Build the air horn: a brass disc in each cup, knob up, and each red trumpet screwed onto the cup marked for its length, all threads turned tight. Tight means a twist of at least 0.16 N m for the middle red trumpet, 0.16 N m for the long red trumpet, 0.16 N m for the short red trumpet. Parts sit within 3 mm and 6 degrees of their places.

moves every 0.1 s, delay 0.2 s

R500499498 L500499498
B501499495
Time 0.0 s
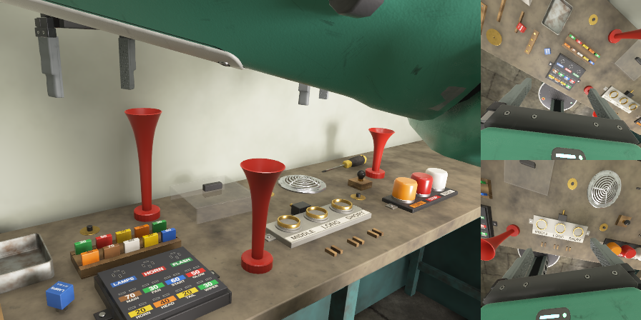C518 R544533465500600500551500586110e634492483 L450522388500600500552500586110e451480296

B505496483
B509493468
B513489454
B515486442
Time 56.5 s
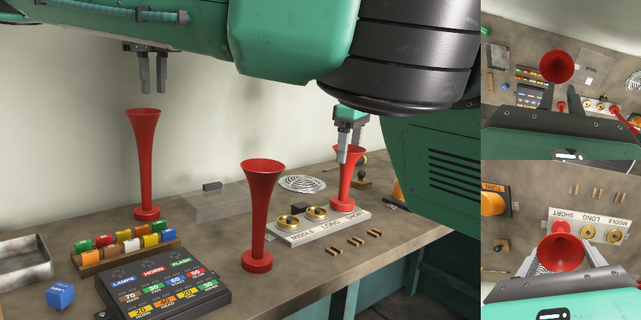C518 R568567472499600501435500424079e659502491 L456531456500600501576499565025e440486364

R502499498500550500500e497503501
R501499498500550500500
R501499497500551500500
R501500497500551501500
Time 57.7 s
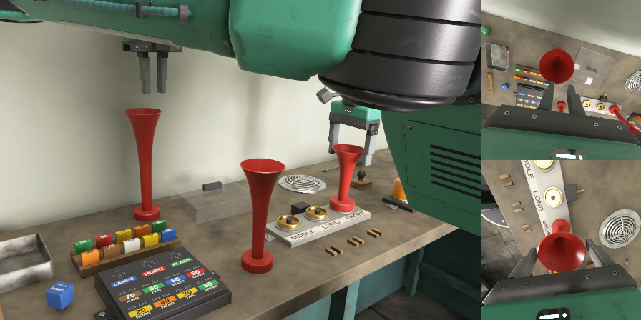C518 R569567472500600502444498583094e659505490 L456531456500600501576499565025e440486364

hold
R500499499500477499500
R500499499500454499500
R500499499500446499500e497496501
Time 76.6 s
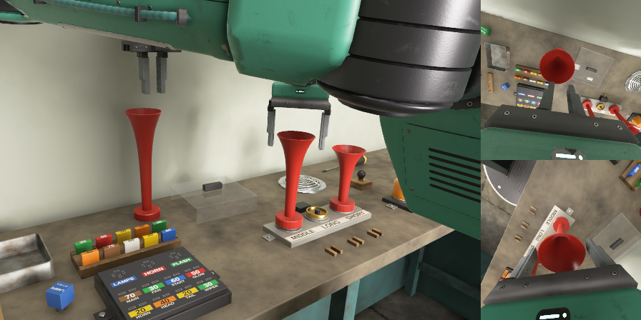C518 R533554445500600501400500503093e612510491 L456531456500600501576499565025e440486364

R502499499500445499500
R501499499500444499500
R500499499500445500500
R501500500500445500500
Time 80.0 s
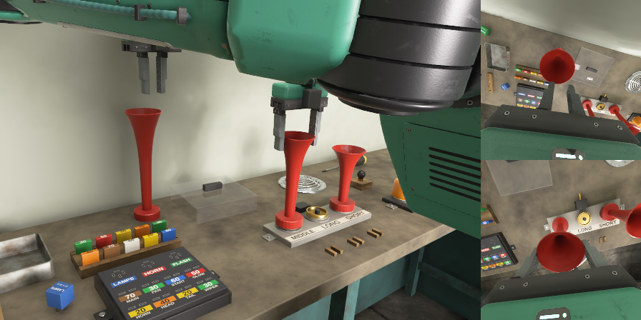C518 R533554445500600501589499545079e612504491 L456531456500600501576499565025e440486364

R502499500501555501500
R502499500501556501500
R502499500501555501500
R502499500501555502500e501500500
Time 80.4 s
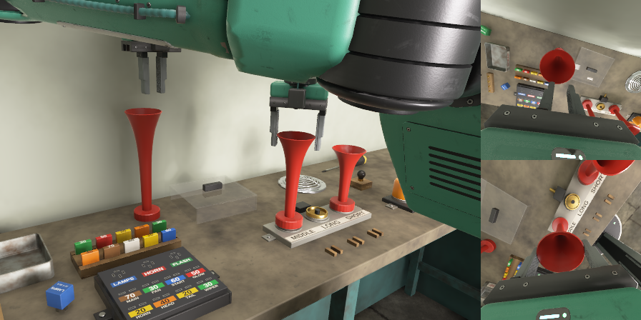C518 R532554445501600501593499464079e612505491 L456531456500600501576499565025e440486364

R503499499501555502500
R503499499502554501500
R503499499502555500500
R503499499502555500500
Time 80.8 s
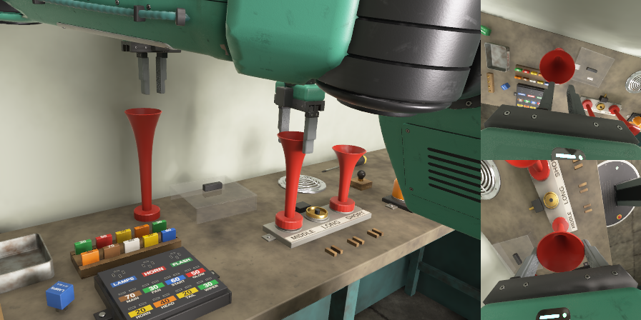C518 R532554445500600500536500407079e612506491 L456532456500600501576499565025e440486364

R503499499502555500500
R504499498502554500500
R504499498502556500504
R503499498501556499500
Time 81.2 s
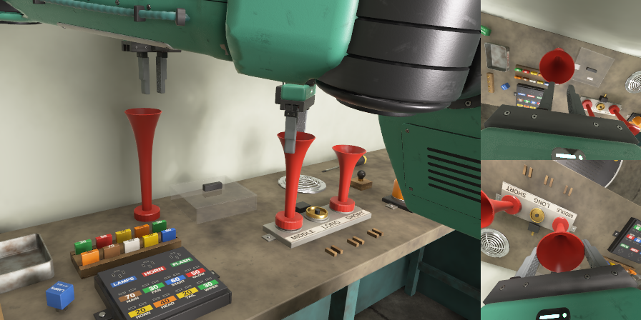C518 R532554446500600500456500410079e612508491 L456531456500600501576499565025e440486364

R503499497500554499500
R503499497500554499500e497502499
R503499497500554499500
R503499497500554499500
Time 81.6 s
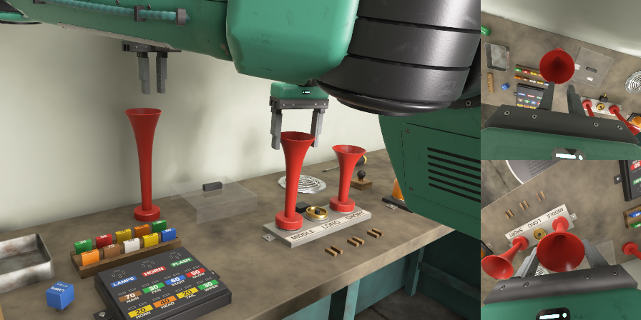C518 R532554446499600501404499473079e612510491 L456531456500600501576499565025e440486364

R502499497500545499500
R502499497500532499514
R502499497500519500500
R501499498500509500500
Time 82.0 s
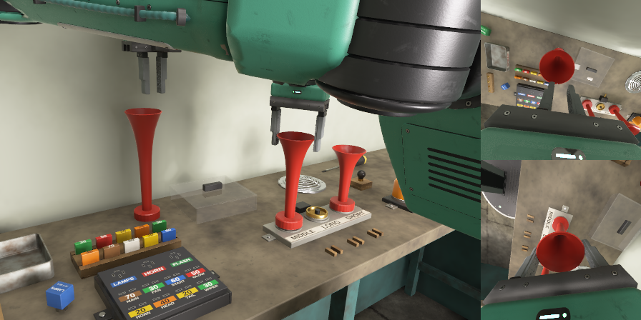C518 R533554446500600502412499547079e612511491 L456531456500600501576499565025e440486364

hold
hold
hold
R501499499500500500500
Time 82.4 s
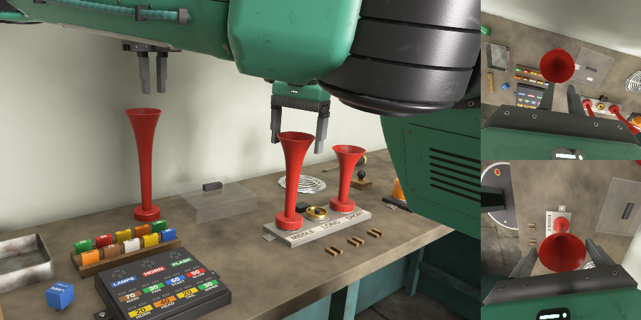C518 R533554445500600502422499562093e612512490 L456531456500600501576499565025e440486364

R501499499500496500500
R501499499500477500500
R501500500500457500500
R501500500500447500500
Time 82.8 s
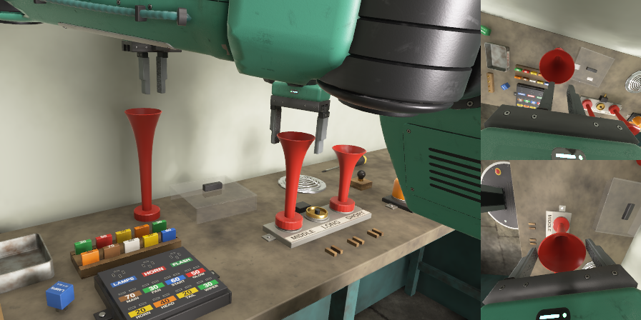C518 R533554445500600501420499561093e612512490 L456531456500600501576499565025e440486364

R501499499500445499500
R501499499500444499500
R501499499500445500500
R501499500500446500500
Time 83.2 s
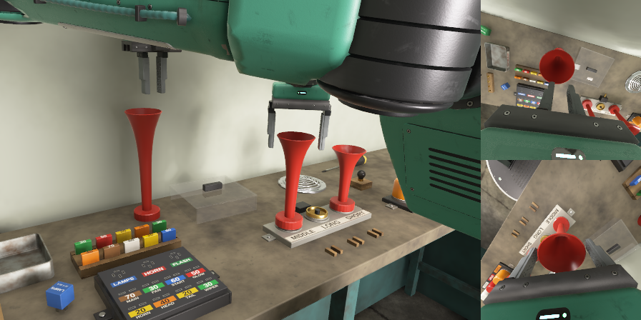C518 R533554445500600502400501492093e612510491 L456531456500600501576499565025e440486364

R501499500500446500500
R501499499499445499500
R501499499499444499500
R501499499500445500500e501494501
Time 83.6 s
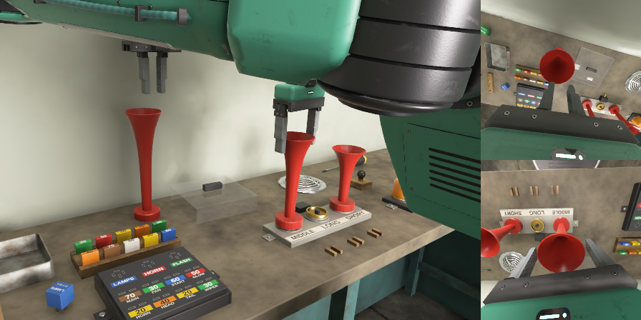C518 R533554445500600502438501422093e612508491 L456531456500600501576499565025e440486364

R501499499500446500500
R501499499500446500500
R501499500500445500500
R501499500500444500500
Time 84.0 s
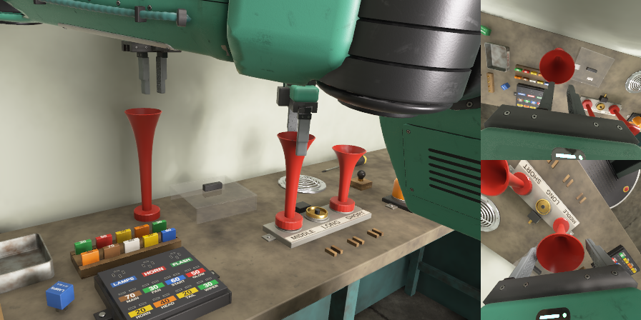C518 R533554445500600502517501401093e612506491 L456531456500600501576499565025e440486364

R501499499500445499500
R501500499500445499500
R501499499499444499500
R501499499499444500500
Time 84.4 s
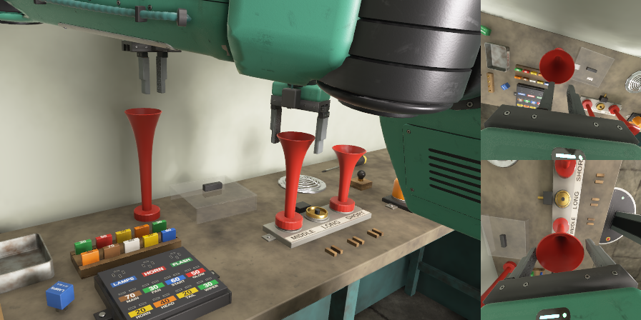C518 R533554445500600502584501445093e612505491 L456531456500600501576499565025e440486364

R501499499500445500500
R501499499500445500500
R501499499500445499500
R501500500500444499500
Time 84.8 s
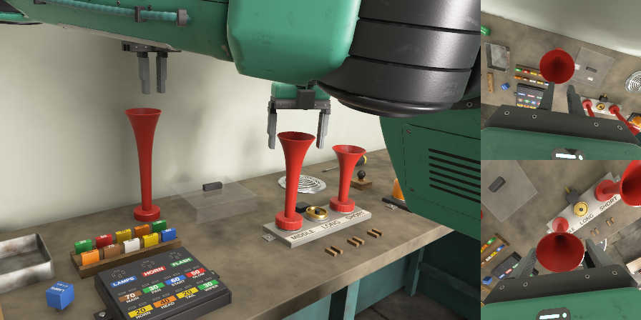C518 R533554445500600501597500526093e612504491 L456531456500600501576499565025e440486364

R501500500500447499500
R501499500500455500500
R501499499500467500479
R501499499500481500500
